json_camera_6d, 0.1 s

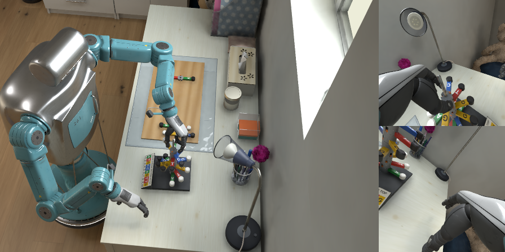R -223 322 1608, -3 57 82, 94 30 -17, 96, tips 15 -12 123, 21 106 124, 4 106 125. L -62 87 1650, -23 82 52, -88 -41 25, 23, tips 15 -21 124, 15 -73 126, 6 -44 73. Base. Camera 1630, 3 -57 -82
{"right": {"position": [-0.223, 0.322, 1.608], "rotation": [0.343, -0.765, 0.545, 0.939, 0.299, -0.171], "gripper": 0.096, "thumb": [0.015, -0.012, 0.123], "index": [0.021, 0.106, 0.124], "middle": [0.004, 0.106, 0.125]}, "left": {"position": [-0.062, 0.087, 1.650], "rotation": [-0.419, 0.402, -0.814, -0.878, -0.409, 0.249], "gripper": 0.023, "thumb": [0.015, -0.021, 0.124], "index": [0.015, -0.073, 0.126], "middle": [0.006, -0.044, 0.073]}, "base": [0.000, 0.000, 0.000]}

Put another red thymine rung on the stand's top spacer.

{"right": {"position": [-0.223, 0.321, 1.608], "rotation": [0.343, -0.765, 0.545, 0.939, 0.299, -0.171], "gripper": 0.096, "thumb": [0.015, -0.012, 0.123], "index": [0.021, 0.106, 0.124], "middle": [0.004, 0.106, 0.125]}, "left": {"position": [-0.051, 0.057, 1.649], "rotation": [-0.442, 0.391, -0.807, -0.863, -0.431, 0.265], "gripper": 0.022, "thumb": [0.015, -0.021, 0.124], "index": [0.015, -0.073, 0.126], "middle": [0.006, -0.043, 0.074]}, "base": [0.000, 0.000, 0.000]}
